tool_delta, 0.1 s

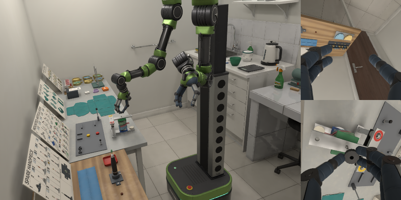R -265 740 1541, -27 94 -20, -70 -33 -64, 19, tips 0 -19 145, 12 17 147, -12 17 146. L 126 477 1025, -23 79 -57, 65 -31 -69, 67, tips 0 42 145, 12 -42 147, -12 -41 147. Base. Camera 1705, -3 40 92, 100 8 0

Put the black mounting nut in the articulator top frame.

R505503510525499530485t500510497i500492498m500493498 L500500500500500500501t500500500i500500500m500500500 B500500500
